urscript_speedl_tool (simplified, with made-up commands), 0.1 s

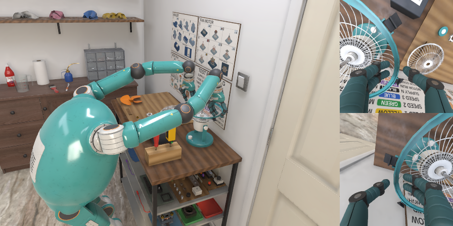R 292 589 1191, 20 98 7, -66 8 74, 28, tips 0 -23 146, 12 22 147, -12 22 146. L 137 587 1366, 8 98 20, -68 -9 73, 27, tips 0 23 145, 12 -22 146, -12 -22 146. Base. Camera 821, 1 44 90, 100 -3 0

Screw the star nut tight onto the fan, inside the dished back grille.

right: speedl(in_tool([-0.016, -0.006, -0.076, 0.00, 0.00, 0.00]), a=5)
right: rq_move(199)
right: set_thumb([0.000, 0.000, 0.000])
right: set_index([0.000, 0.000, 0.000])
right: set_middle([0.000, 0.000, 0.000])
left: speedl(in_tool([-0.018, 0.008, -0.082, 0.00, 0.00, 0.00]), a=5)
left: rq_move(199)
left: set_thumb([0.000, 0.000, 0.000])
left: set_index([0.000, 0.000, 0.000])
left: set_middle([0.000, 0.000, 0.000])
set_base([0.000, 0.000, 0.00])
